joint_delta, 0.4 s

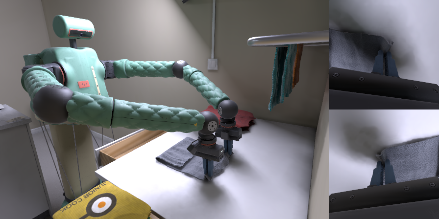R joints 87 27 -102 73 88 -74 -33, 958 -136 828, 6 -1 -100, -98 17 -6, 6. L joints 91 18 -110 63 97 -69 -55, 994 65 828, 6 -1 -100, 98 -18 7, 6. Torso joints 650. Base. Camera 1134 -758 1285, -48 83 -29, 87 49 -4

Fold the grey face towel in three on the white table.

R532539488616426518594501 L545559481637439562594501 T501 B500500500
